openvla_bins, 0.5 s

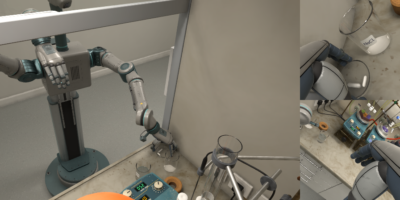R -353 -86 908, -8 80 59, 70 47 -54, 93, tips 15 -10 122, 21 103 119, 4 105 123, -13 105 119, -28 101 98. L 64 248 1143, -7 76 64, -99 -14 6, 76, tips 15 -3 122, 24 -93 122, 6 -94 123, -9 -31 78, -18 -32 70. Camera 1784, 8 -80 -59

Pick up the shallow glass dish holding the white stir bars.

128 128 128 128 128 128 255 128 128 128 128 128 128 128 128 128 128 128 128 128 128 128 128 128 128 128 128 128 180 128 126 128 128 133 129 128 131 128 128 128 128 128 128 128
